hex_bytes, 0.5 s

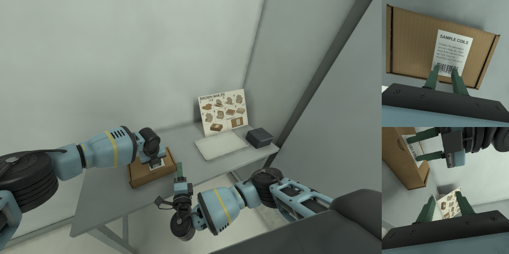R -49 499 339, -12 0 99, -1 -100 0, 50. L -180 548 401, -7 99 14, 90 0 43, 31. Base. Head -15 37. Camera 626, 0 61 79, 100 0 0

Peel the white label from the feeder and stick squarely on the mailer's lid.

8008008008008008008AF82B763603800800800B13800800800800800
